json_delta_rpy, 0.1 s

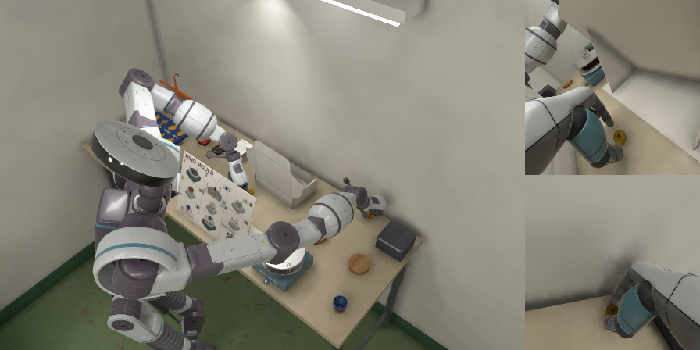R 886 317 820, -1 18 -98, 100 9 0, 10, tips 21 36 153, 23 79 155, 9 54 80. L 315 476 845, 0 0 -100, -42 91 0, 25, tips 21 -26 153, 22 -89 155, 9 -54 93. Base. Camera 388 -939 2440, 2 69 -72, 100 -7 -4

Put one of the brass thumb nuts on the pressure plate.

{"right": {"position": {"x": -0.4, "y": 0.1, "z": 1.4}, "grip": 0.00}}
